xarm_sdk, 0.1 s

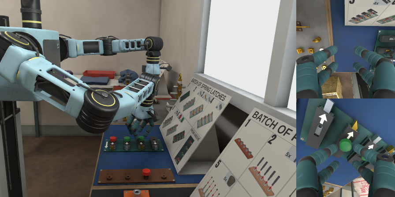R 438 1 58, -13 20 -97, -83 -55 0, 28, tips 18 -22 131, 19 22 131, -19 21 131, -19 -21 131. L 507 197 189, 0 -1 -100, 0 -100 1, 30, tips 19 23 131, 19 -23 131, -19 -23 131, -19 23 131. Base. Camera 371 -888 419, 11 97 -24, 99 -10 4
right.set_servo_cartesian([437.6, 1.0, 58.4, 180.0, 13.7, -56.3])
right.set_gripper_position(211)
right.move_thumb(18.3, -22.0, 131.2)
right.move_index(18.6, 21.9, 131.2)
right.move_middle(-18.6, 21.0, 130.9)
right.move_ring(-18.6, -20.7, 130.7)
left.set_servo_cartesian([506.6, 196.9, 189.3, 179.7, -0.1, 0.2])
left.set_gripper_position(226)
left.move_thumb(18.5, 23.0, 131.0)
left.move_index(18.6, -22.8, 130.9)
left.move_middle(-18.6, -23.1, 131.1)
left.move_ring(-18.6, 22.9, 130.8)
base.move(0.0, 0.0, 0.0)

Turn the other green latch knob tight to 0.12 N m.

right.set_servo_cartesian([430.5, -7.3, 59.1, 179.9, 13.7, -18.8])
right.set_gripper_position(215)
right.move_index(18.6, 22.1, 131.1)
right.move_middle(-18.6, 21.7, 131.2)
right.move_ring(-18.6, -22.5, 130.7)
left.set_servo_cartesian([506.5, 197.1, 189.2, 179.7, -0.1, 0.2])
left.set_gripper_position(227)
left.move_thumb(18.5, 23.8, 131.3)
left.move_index(18.6, -22.9, 130.8)
left.move_middle(-18.6, -23.5, 131.2)
base.move(-0.1, 0.0, 0.0)
